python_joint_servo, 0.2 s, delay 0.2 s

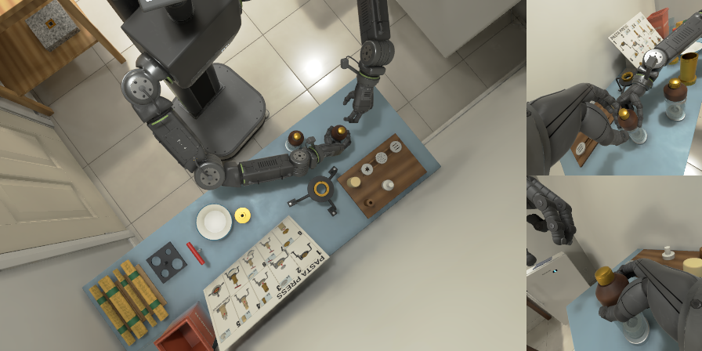R joints 58 15 -78 69 115 -21 15, 561 138 118, -32 85 -42, 94 35 0, 42, tips 13 12 104, 21 66 106, 5 67 106, -8 37 46, -19 35 42. L joints 105 58 -110 101 116 -40 -7, 533 171 225, -12 -24 -96, -74 67 -8, 40, tips 12 -13 105, 20 -65 105, 5 -66 105, -8 -34 55, -18 -33 49. Torso joints 691. Base. Camera 525 -231 1255, -5 7 -100, 75 66 0
right.servo_j([1.018, 0.264, -1.357, 1.205, 2.004, -0.367, 0.265])
right.gripper.move(0.042)
right.move_thumb(0.013, 0.012, 0.104)
right.move_index(0.021, 0.066, 0.106)
right.move_middle(0.005, 0.067, 0.106)
right.move_ring(-0.008, 0.037, 0.046)
right.move_little(-0.019, 0.035, 0.042)
left.servo_j([1.826, 1.010, -1.923, 1.762, 2.024, -0.707, -0.118])
left.gripper.move(0.040)
left.move_thumb(0.012, -0.013, 0.105)
left.move_index(0.020, -0.065, 0.105)
left.move_middle(0.005, -0.066, 0.105)
left.move_ring(-0.008, -0.034, 0.055)
left.move_little(-0.018, -0.033, 0.049)
torso.move(0.691)
base.move(0.000, 0.000, 0.000)

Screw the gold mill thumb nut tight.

right.servo_j([1.010, 0.259, -1.352, 1.197, 2.010, -0.374, 0.257])
right.gripper.move(0.027)
right.move_thumb(0.013, 0.024, 0.103)
right.move_index(0.019, 0.061, 0.105)
right.move_middle(0.005, 0.061, 0.105)
left.servo_j([1.923, 1.147, -1.998, 1.896, 1.886, -0.650, 0.311])
left.move_middle(0.006, -0.066, 0.105)
left.move_ring(-0.008, -0.034, 0.054)
left.move_little(-0.018, -0.033, 0.050)
